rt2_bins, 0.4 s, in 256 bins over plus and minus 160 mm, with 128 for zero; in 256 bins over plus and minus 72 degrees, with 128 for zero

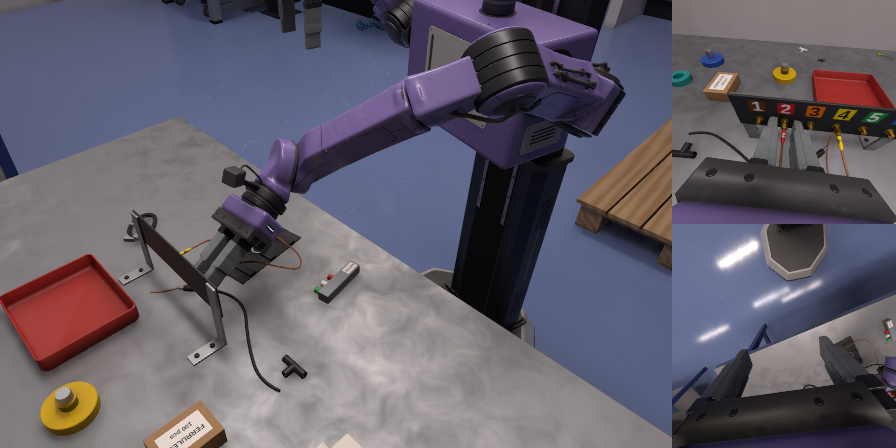R 393 -161 282, 0 0 -100, 0 100 0, 94. L 722 167 80, 83 27 -49, 24 -96 -13, 20. Base. Camera 826 745 623, -38 -68 -63, -87 49 -1

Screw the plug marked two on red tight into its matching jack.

0 128 128 128 128 128 128 0 106 123 153 123 127 128 184 128 128 128
